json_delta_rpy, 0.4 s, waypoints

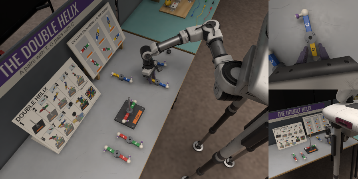R 632 -127 780, -26 2 -97, 6 100 0, 36. Base. Camera 386 610 1803, 26 -50 -83, -89 -45 0

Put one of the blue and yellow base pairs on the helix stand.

{"arm": {"position": {"x": 0.3, "y": 0.0, "z": 0.0}, "rotation": {"roll": 0.0, "pitch": -0.1, "yaw": 0.0}, "grip": 0.00}, "base": {"forward": -0.2, "left": 0.2, "turn_left": 0.0}}
